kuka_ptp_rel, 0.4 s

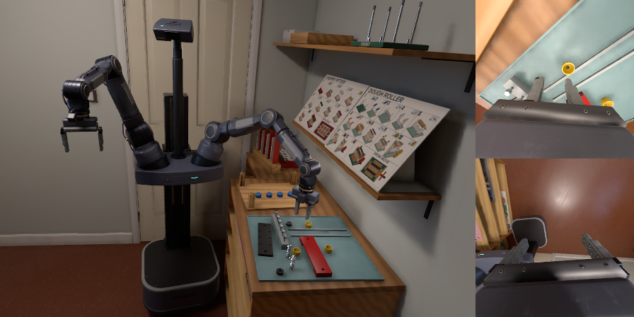R joints -13 1 -31 93 -19 81 -16, 367 -400 348, -1 0 -100, 0 -100 0, 110. L joints 32 55 9 54 -28 64 109, 571 483 74, 0 0 -100, 82 58 0, 42. Torso joints 575. Base. Camera 1564 -157 772, -88 29 -37, 28 96 7

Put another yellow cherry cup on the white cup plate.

R: PTP_REL {A1 0.06, A2 0.20, A3 -0.07, A4 -0.13, A5 0.11, A6 -0.04, A7 -0.12}
L: PTP_REL {A1 -0.02, A2 0.10, A3 -0.03, A4 -0.09, A5 -0.02, A6 0.02, A7 0.01}
SET_base({forward 13.7, left -2.1, turn_left -0.09})
